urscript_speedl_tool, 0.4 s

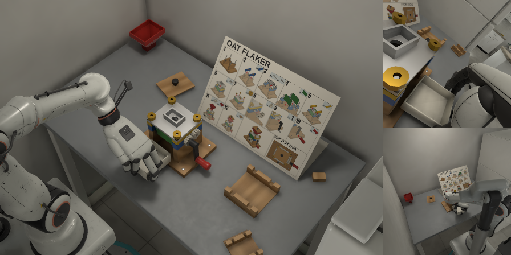R -180 1193 812, 0 100 0, 74 0 -67, 80, tips 21 15 177, 33 116 178, 9 116 178, -14 61 80, -31 60 72. Base. Camera 2101, -1 78 63, 100 2 0

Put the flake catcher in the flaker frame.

speedl(in_tool([0.018, 0.001, 0.000, 0.00, 0.00, 0.00]), a=5)
rq_move(132)
set_thumb([0.000, 0.000, 0.000])
set_index([0.000, 0.000, 0.000])
set_middle([0.000, 0.000, 0.000])
set_ring([0.000, 0.000, 0.000])
set_little([0.000, 0.000, 0.000])
set_base([0.000, 0.000, 0.000])
